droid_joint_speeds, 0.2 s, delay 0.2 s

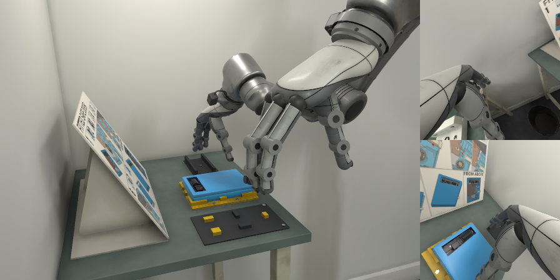R joints 17 24 -12 96 -10 -105 84, 580 -446 111, 0 0 -100, 24 -97 0, 104, tips 9 -12 132, 25 115 134, 7 115 134, -11 115 130. L joints 69 38 -62 92 -136 79 -113, 673 49 252, 0 0 -100, -100 0 0, 104, tips 9 10 133, 25 -112 135, 6 -113 135, -11 -113 131. Torso joints 857. Base. Camera 924 383 410, -36 -89 -29, -92 39 -4

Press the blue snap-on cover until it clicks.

done
